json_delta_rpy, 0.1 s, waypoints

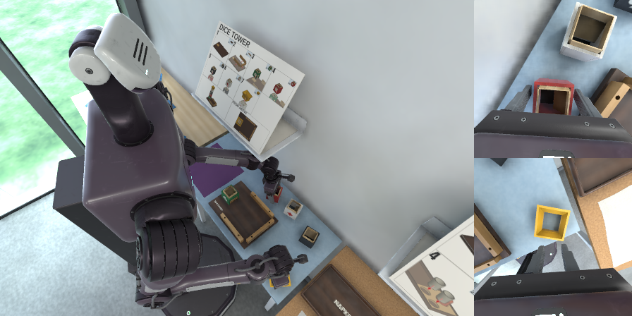R 327 -246 113, 0 0 -100, 0 -100 0, 32. L 493 96 28, 17 -15 -97, -67 -74 0, 82. Base. Camera 153 -397 1089, 17 57 -80, 95 -30 -1

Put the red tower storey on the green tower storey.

{"right": {"position": {"x": 0.3, "y": 0.4, "z": 0.1}, "rotation": {"roll": 0.0, "pitch": -0.1, "yaw": 0.0}}, "left": {"position": {"x": -0.1, "y": 0.4, "z": 0.8}, "grip": 0.45}, "base": {"forward": -0.4, "left": 0.1, "turn_left": 0.0}}
